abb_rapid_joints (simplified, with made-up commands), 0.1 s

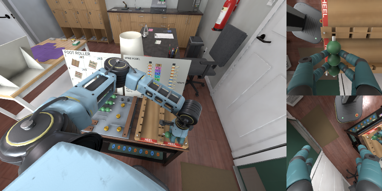R joints 122 84 -91 132 113 -110 -29, 316 -302 315, 0 0 -100, 16 99 0, 112, tips 19 -66 131, 19 66 131, -19 66 131, -19 -66 131. L joints 85 21 -102 110 -100 79 114, 363 13 79, 0 1 -100, 92 40 0, 18, tips 19 16 131, 19 -18 131, -19 -18 131, -19 18 131. Torso joints 665. Base. Head 33 49. Camera 118 41 602, 55 36 -75, 55 -84 0
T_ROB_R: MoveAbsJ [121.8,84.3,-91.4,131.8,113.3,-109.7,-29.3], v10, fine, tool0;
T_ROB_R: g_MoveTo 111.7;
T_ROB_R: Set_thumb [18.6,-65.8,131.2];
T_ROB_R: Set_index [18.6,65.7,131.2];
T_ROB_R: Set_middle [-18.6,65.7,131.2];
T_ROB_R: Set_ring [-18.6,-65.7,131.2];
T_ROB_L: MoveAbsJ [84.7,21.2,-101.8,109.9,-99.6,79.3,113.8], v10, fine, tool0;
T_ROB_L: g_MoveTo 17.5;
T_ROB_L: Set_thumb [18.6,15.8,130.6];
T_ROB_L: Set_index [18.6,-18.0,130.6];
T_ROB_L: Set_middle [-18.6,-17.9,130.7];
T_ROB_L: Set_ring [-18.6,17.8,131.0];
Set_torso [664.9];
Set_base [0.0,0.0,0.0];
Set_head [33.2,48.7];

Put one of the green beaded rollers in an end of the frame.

T_ROB_L: MoveAbsJ [82.5,20.6,-103.8,108.6,-102.4,77.2,113.2], v100, fine, tool0;
T_ROB_L: g_MoveTo 2.7;
T_ROB_L: Set_thumb [19.2,6.6,127.5];
T_ROB_L: Set_index [18.6,-1.9,124.3];
T_ROB_L: Set_middle [-18.6,-1.0,123.9];
T_ROB_L: Set_ring [-18.6,1.6,124.3];
Set_base [0.1,-0.2,0.0];
